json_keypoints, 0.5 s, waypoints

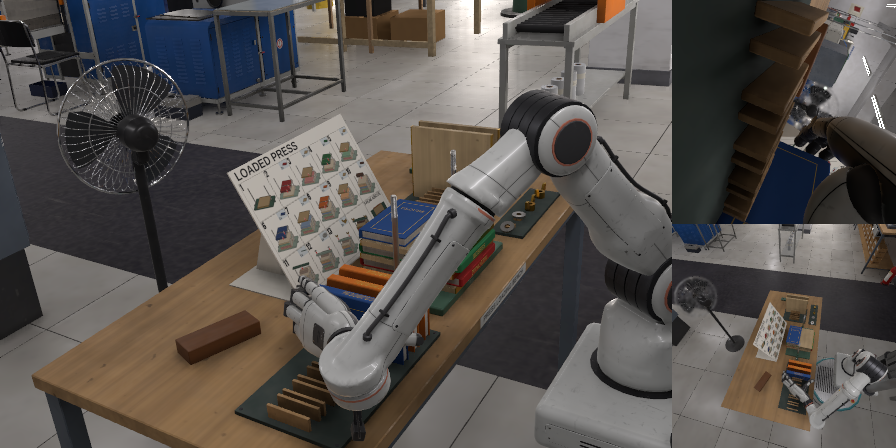R 486 208 66, 3 -95 -30, 100 3 0, 136, tips 21 -42 157, 30 174 159, 6 175 159, -18 175 154, -41 171 127. Base. Camera -136 1120 762, 53 -74 -41, -83 -56 -8
{"arm": {"points": [482.0, 322.6, 101.7, 407.6, 205.7, 65.6, 563.8, 210.6, 66.1], "thumb": [21.2, -41.9, 157.4], "index": [30.1, 173.9, 158.6], "middle": [5.6, 174.8, 159.5], "ring": [-17.7, 175.3, 154.3], "little": [-41.3, 170.7, 126.6]}, "base": [0.0, 0.0, 0.000]}

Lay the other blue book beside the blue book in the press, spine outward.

{"arm": {"points": [482.0, 322.5, 101.7, 407.6, 205.6, 65.6, 563.8, 210.5, 66.1], "thumb": [21.6, -25.6, 166.9], "index": [29.9, 157.0, 169.2], "middle": [5.5, 162.0, 167.0], "ring": [-18.0, 161.9, 164.8], "little": [-39.9, 157.8, 138.1]}, "base": [0.2, 0.0, 0.000]}
